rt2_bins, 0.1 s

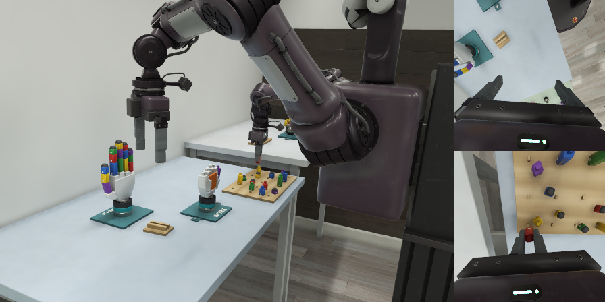R 576 -467 73, 0 0 -100, -23 97 0, 16. L 444 309 271, 0 0 -100, -91 41 0, 110. Base. Camera -104 860 466, 52 -82 -24, -84 -54 5

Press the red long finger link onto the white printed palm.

0 126 142 140 127 128 141 255 128 128 128 128 128 128 0 128 128 128
